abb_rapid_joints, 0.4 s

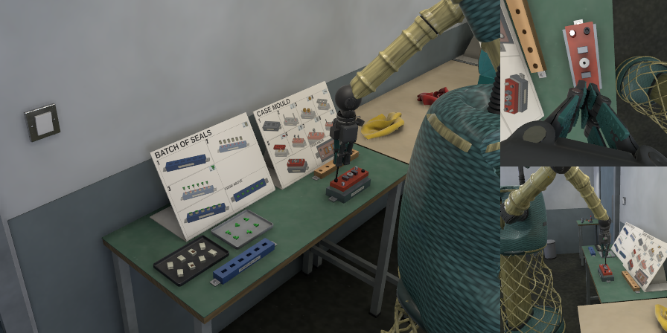R joints 125 18 34 112 -65 -43 -20, 672 -75 144, 1 0 -100, -100 9 -1, 5. Torso joints 708. Base. Camera -655 904 1058, 78 -37 -50, -43 -90 0
MoveAbsJ [125.0,18.4,34.3,111.6,-64.9,-42.5,-19.8], vmax, fine, tool0;
g_MoveTo 4.9;
Set_torso [707.7];
Set_base [0.0,0.0,0.0];

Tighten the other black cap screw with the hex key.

MoveAbsJ [130.1,10.1,26.7,112.8,-52.9,-34.1,25.3], vmax, fine, tool0;
g_MoveTo 0.1;
